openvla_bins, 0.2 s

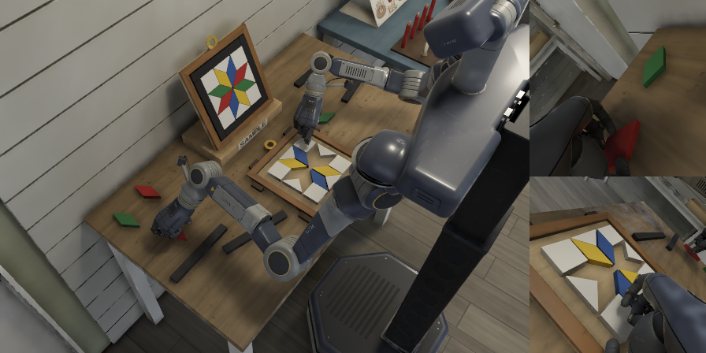R 151 -131 1594, 4 61 79, -36 75 -56, 28, tips 16 17 107, 16 77 108, 6 43 74, -10 41 65, -21 40 59. L -258 152 1399, 0 60 80, 88 -39 29, 20, tips 17 -22 107, 17 -70 108, 6 -43 66, -9 -40 59, -21 -39 54. Base. Camera 1243, 0 -60 -80

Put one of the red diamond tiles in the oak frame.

146 100 153 128 100 96 75 128 128 128 128 128 128 128 128 128 128 128 128 128 127 129 148 110 126 128 136 138 13 128 128 128 128 128 128 128 127 127 127 127 128 128 127 127 128 128 128
